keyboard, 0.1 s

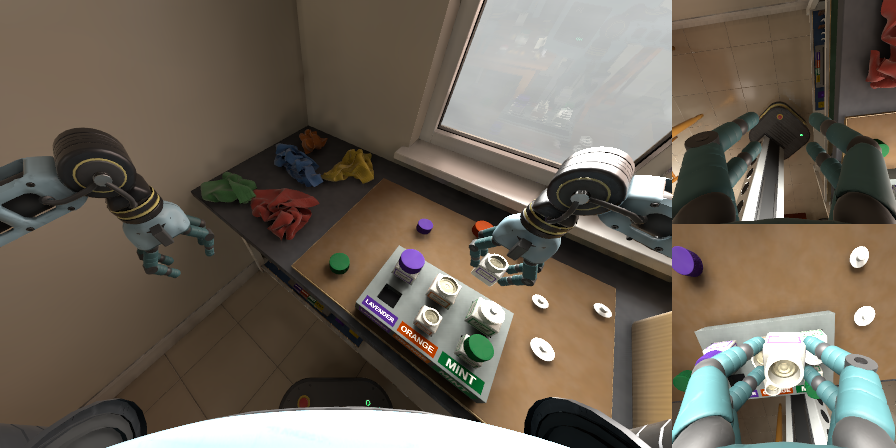R 319 406 222, 1 100 1, 69 0 -72, 38, tips 19 -27 130, 19 28 131, -19 27 131, -19 -27 131. L -297 389 235, 0 100 0, 73 0 68, 51, tips 19 34 131, 19 -34 131, -19 -34 131, -19 34 131. Base. Head 0 51. Camera 583, 0 78 63, 100 0 0

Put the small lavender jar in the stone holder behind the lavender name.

R> a24 r2 s1 q1 x15
